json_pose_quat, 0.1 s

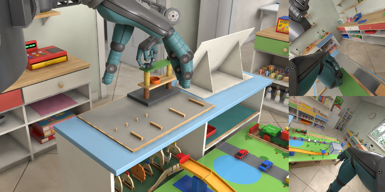R 388 -361 485, 0 0 -100, 100 0 0, 96, tips 15 -12 123, 21 106 124, 4 106 125, -13 107 122. L 461 469 193, -1 0 -100, 92 39 -1, 26, tips 15 -26 124, 24 -67 125, 6 -66 125, -10 -42 58. Base. Camera 351 -829 682, 7 89 -44, 100 -7 1
{"right": {"position": [0.388, -0.361, 0.485], "rotation": [0.000, -0.707, -0.708, 0.000], "gripper": 0.096, "thumb": [0.015, -0.012, 0.123], "index": [0.021, 0.106, 0.124], "middle": [0.004, 0.106, 0.125], "ring": [-0.013, 0.107, 0.122]}, "left": {"position": [0.461, 0.469, 0.193], "rotation": [0.005, -0.553, -0.833, 0.001], "gripper": 0.026, "thumb": [0.015, -0.026, 0.124], "index": [0.024, -0.067, 0.125], "middle": [0.006, -0.066, 0.125], "ring": [-0.010, -0.042, 0.058]}, "base": [0.000, 0.000, 0.000]}

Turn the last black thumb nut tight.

{"left": {"position": [0.460, 0.469, 0.192], "rotation": [0.002, -0.453, -0.891, -0.003], "gripper": 0.033, "thumb": [0.015, -0.022, 0.124], "index": [0.024, -0.071, 0.125], "middle": [0.006, -0.070, 0.125]}}
